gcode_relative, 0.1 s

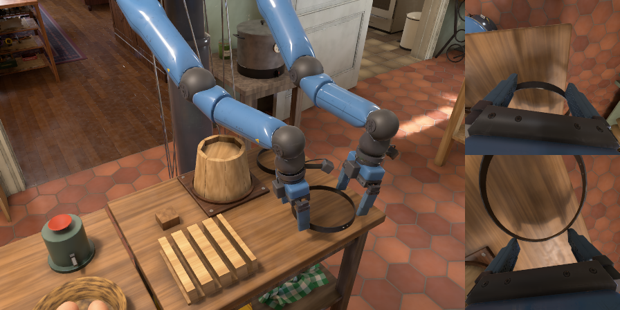R 663 33 58, 2 16 -99, 99 -11 0, 94. L 680 198 59, -2 -17 -99, 99 -11 0, 94. Base. Camera 1266 -387 743, -76 31 -58, 39 92 -1

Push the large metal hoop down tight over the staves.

T1 G91 G1 X0.1 Y0.1 Z9.8
T2 G91 G1 X0.1 Y0.0 Z9.3
